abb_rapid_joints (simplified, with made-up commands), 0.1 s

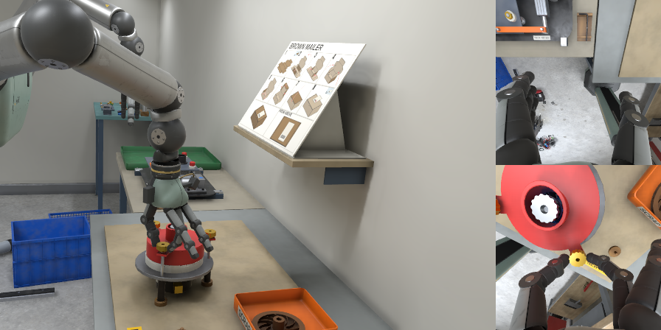R joints 116 55 -129 117 -68 5 -164, 461 -309 157, 1 0 -100, 68 -74 1, 24, tips 0 -22 145, 23 103 129, 0 20 146, -23 103 129. L joints -8 132 7 126 -60 30 -130, 398 391 312, 0 0 -100, 0 -100 0, 126, tips 0 76 145, 23 -74 147, 0 -74 147, -23 -74 147. Torso joints 825. Base. Camera 372 -1280 572, 25 94 -23, 97 -24 8
T_ROB_R: MoveAbsJ [116.2,54.8,-128.9,116.9,-67.9,5.0,-164.4], v10, fine, tool0;
T_ROB_R: g_MoveTo 24.4;
T_ROB_R: Set_thumb [0.0,-22.3,145.1];
T_ROB_R: Set_index [23.0,102.8,128.9];
T_ROB_R: Set_middle [0.0,19.7,146.2];
T_ROB_R: Set_ring [-23.0,102.6,128.9];
T_ROB_L: MoveAbsJ [-8.1,131.8,7.3,126.2,-60.2,30.4,-129.6], v10, fine, tool0;
T_ROB_L: g_MoveTo 126.1;
T_ROB_L: Set_thumb [0.0,75.8,144.9];
T_ROB_L: Set_index [23.0,-74.1,146.5];
T_ROB_L: Set_middle [0.0,-74.1,146.5];
T_ROB_L: Set_ring [-23.0,-74.1,146.5];
Set_torso [824.7];
Set_base [0.0,0.0,0.0];

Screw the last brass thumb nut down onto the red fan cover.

T_ROB_R: MoveAbsJ [114.9,55.2,-127.1,117.0,-69.2,4.6,-148.5], v80, fine, tool0;
T_ROB_R: g_MoveTo 22.5;
T_ROB_R: Set_thumb [0.0,-24.1,144.9];
T_ROB_R: Set_index [23.0,103.3,129.2];
T_ROB_R: Set_middle [0.0,15.7,147.2];
T_ROB_R: Set_ring [-23.0,102.7,128.8];
Set_base [0.0,0.1,0.0];
